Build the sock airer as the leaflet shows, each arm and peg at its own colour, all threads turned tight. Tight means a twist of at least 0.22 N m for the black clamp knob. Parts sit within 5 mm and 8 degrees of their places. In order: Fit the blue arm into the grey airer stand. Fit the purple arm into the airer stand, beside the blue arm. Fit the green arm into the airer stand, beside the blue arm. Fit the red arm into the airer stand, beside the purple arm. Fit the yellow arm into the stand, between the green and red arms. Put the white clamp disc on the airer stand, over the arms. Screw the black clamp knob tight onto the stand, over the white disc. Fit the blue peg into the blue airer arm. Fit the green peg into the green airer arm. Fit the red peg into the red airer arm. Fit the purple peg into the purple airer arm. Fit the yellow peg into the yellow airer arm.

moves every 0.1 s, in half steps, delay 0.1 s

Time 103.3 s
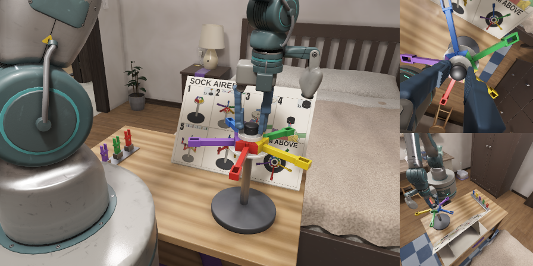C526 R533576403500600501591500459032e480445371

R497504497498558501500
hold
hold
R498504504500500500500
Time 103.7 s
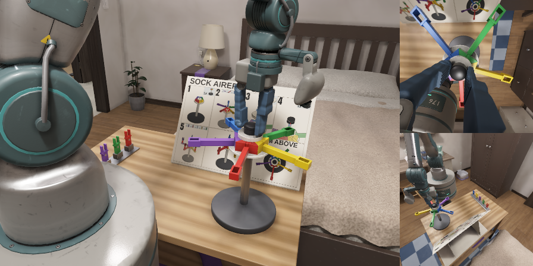C526 R533576402500600500578500437032e480445370

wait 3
R500504503500500500510
R501504504500498500507
hold
R498504504
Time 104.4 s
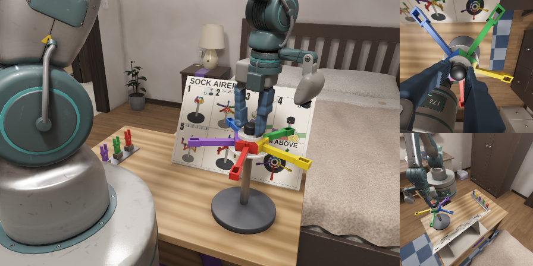C526 R533576402500600500578500437042e480445370

hold
R502502506500470500500
R508502514498422501500
R509502520498386501500
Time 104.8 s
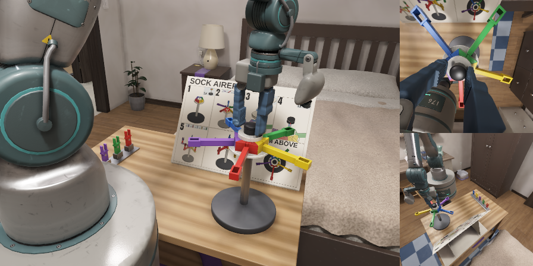C526 R533576403500600500586500449039e480445371

R507504523500374500500
R499504523502374500500
R494502522502374500500
R491502521500374500500
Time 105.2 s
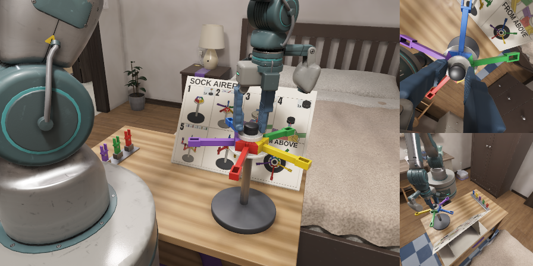C526 R534576407500600500595500533039e481446373

R489502519500374500500
R485502516502374501500
R482502510501374502500
R480502505501374502500
